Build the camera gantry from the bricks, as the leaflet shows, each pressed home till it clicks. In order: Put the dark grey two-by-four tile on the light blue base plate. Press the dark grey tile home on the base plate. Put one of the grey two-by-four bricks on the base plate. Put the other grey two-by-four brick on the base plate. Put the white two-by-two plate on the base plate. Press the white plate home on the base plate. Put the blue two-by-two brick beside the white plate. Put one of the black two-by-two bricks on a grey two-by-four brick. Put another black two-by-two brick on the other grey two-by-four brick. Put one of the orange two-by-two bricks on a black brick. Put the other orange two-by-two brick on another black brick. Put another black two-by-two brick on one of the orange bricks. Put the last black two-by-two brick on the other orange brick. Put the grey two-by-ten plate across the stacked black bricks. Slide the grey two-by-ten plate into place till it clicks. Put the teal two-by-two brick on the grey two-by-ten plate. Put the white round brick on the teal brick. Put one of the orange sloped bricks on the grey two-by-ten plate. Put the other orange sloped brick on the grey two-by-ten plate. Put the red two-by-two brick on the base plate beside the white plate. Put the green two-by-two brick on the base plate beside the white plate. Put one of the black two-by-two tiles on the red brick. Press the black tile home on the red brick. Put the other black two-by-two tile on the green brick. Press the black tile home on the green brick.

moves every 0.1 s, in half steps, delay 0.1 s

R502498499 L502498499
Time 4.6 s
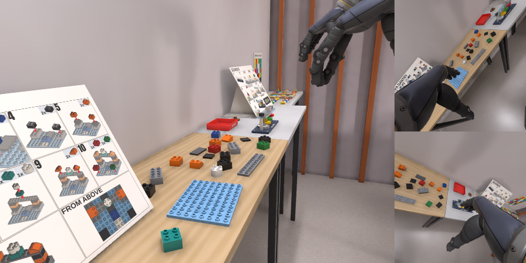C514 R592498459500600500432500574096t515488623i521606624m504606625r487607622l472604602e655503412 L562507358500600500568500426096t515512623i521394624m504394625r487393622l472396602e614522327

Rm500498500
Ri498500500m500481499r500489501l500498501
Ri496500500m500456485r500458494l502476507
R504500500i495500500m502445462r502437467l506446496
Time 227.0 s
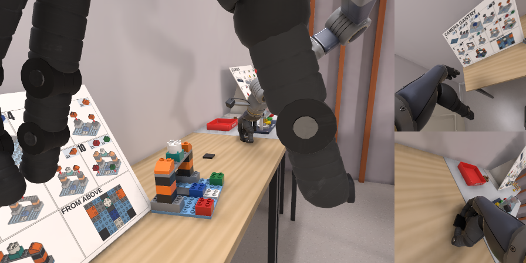C514 R539573490500600500479500598019t516520606i518564607m506543574r490540566l479539560e608476456 L494507276500600500598500480096t515512623i521394624m504394625r487393622l472396602e553522282

Rt500504499i500498499m500500498r500500498l500500498
Rt500507499i500496498m500500497r500500497
R503498497t501506499i501495498m500500497l501500497
R502476499i501494498m500500497r500500497e503480507
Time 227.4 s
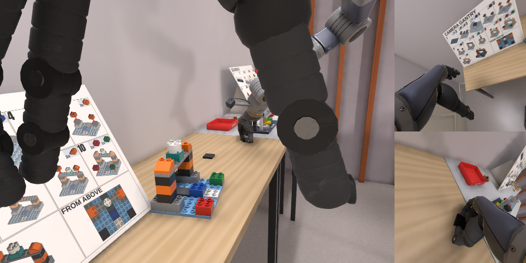C514 R539573490500600500479500598016t516523606i518565607m506543572r490540564l479539558e608476456 L494507276500600500598500480096t515512623i521394624m504394625r487393622l472396602e553522282

R502452495i501492497m500500497r500500497l501501498e509464511
R499442468500494500500t499503498m500500497l500500498e519462507
R498446437500486500500m500500497r500500497l500500498e524470500
R496462414500480500500e523484496
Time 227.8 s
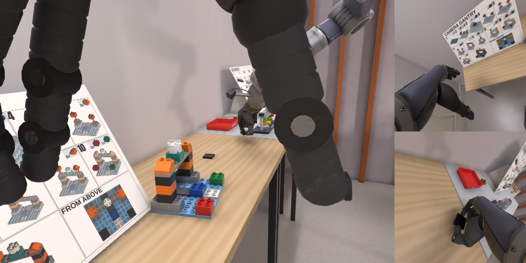C514 R539564485500600500476500597016t518524607i517566607m506543568r490540561l479540555e611470457 L494507277500600500598500480096t515512623i521394624m504394625r487393622l472396602e553522282

R496480403500476500500i501493497m500500497r500501497l500501498e517496494
R493492398500476500500e510508493
R493496398500476500500i501492497m500500497l500501498e504514494
R493498398500476500500m500501498r499501498l500501498e499520494
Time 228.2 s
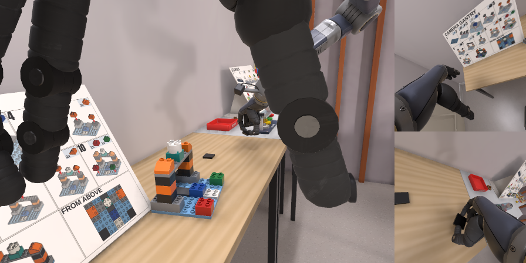C514 R537560464500600500459500591016t517524607i517566607m506544565r490541558l479541553e615469456 L494507276500600500598500480096t515512623i521394624m504394625r487393622l472396602e553522282

R493498398498476501500e490516498
R493496398498474501500e467504510
R491496397499474498500t498503498r500502499e456510514
R485498399499476498500e457528506
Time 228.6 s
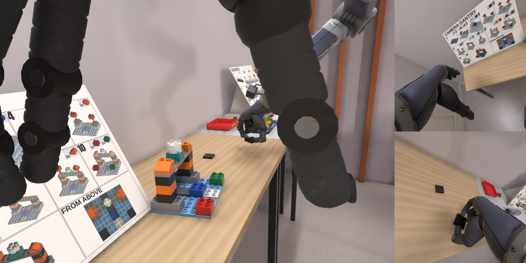C514 R536559441500600500442500582016t517524607i517566608m506544563r490542556l478541551e612472456 L494507276500600500598500480096t515512623i521394624m504394625r487393622l472396602e553522282

R480498402500476500500e455540498
R471496403500474500500e447546495
R465496404500474500500e444552488
R457498410500476500500e447562476
